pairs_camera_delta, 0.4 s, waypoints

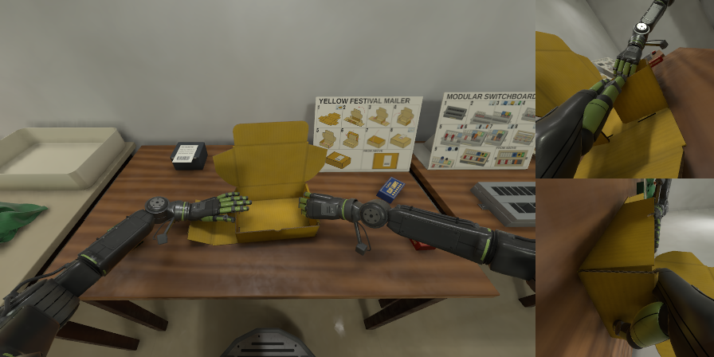R 139 100 677, -17 -2 99, -99 -1 -17, 6, tips 14 34 124, 21 56 124, 4 55 126, -12 59 121, -28 58 109. L -128 152 664, 61 54 59, -78 55 30, 30, tips 57 -104 74, 27 -143 97, 4 -154 102, -18 -145 97, -42 -125 81. Base. Head 0 45. Camera 584, 0 -71 -71

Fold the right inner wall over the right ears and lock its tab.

R: position x=-8 y=+4 z=-4 rotation rx=+2.7 ry=-1.4 rz=-0.2 grip=-6 thumb thumb_x=+4 thumb_y=+14 thumb_z=-5 index index_x=+0 index_y=-2 index_z=-1 middle middle_x=+0 middle_y=-6 middle_z=-3 little little_x=+0 little_y=-1 little_z=+0 | L: position x=-2 y=-1 z=-3 rotation rx=-0.1 ry=+0.0 rz=+0.0 grip=-1 thumb thumb_x=-3 thumb_y=-1 thumb_z=+0 index index_x=+0 index_y=+0 index_z=+0 middle middle_x=+0 middle_y=+0 middle_z=+0 ring ring_x=+0 ring_y=+0 ring_z=+0 little little_x=+2 little_y=+1 little_z=+3 | base forward=+0 left=+0 turn_left=+0.0
